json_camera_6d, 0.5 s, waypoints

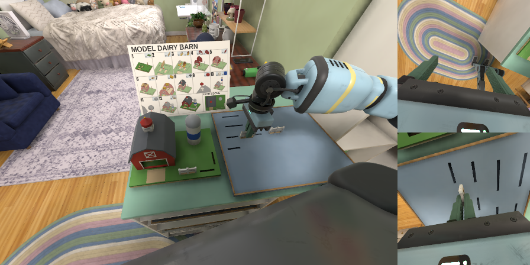R 181 2 522, 0 64 77, -14 -76 64, 5. L -464 125 250, 0 64 76, 95 -24 20, 110. Base. Head -18 50. Camera 477, 0 -64 -77
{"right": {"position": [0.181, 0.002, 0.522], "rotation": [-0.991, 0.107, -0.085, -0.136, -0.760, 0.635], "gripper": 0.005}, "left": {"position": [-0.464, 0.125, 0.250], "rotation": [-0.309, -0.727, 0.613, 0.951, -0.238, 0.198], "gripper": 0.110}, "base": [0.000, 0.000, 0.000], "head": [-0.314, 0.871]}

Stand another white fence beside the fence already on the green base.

{"right": {"position": [0.036, 0.079, 0.437], "rotation": [-0.991, 0.105, -0.087, -0.136, -0.758, 0.637], "gripper": 0.000}, "left": {"position": [-0.464, 0.125, 0.250], "rotation": [-0.309, -0.727, 0.613, 0.951, -0.238, 0.198], "gripper": 0.110}, "base": [0.000, 0.000, 0.000], "head": [-0.314, 0.872]}
